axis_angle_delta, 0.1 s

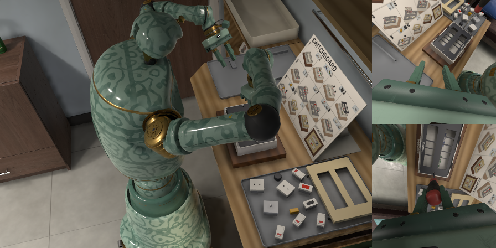R 416 -116 256, 1 -2 -100, 93 37 0, 28. L 406 216 216, 31 -59 -74, -88 -47 0, 44. Base. Camera 85 -1005 1242, 6 67 -74, 97 -21 -11

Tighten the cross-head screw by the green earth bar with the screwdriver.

right position: 0.0 0.1 -0.3; rotation: 0.02 0.00 -1.00 28.8; gripper: 1.9
left position: 0.1 0.0 0.0
base: 0.0 0.0 0.0
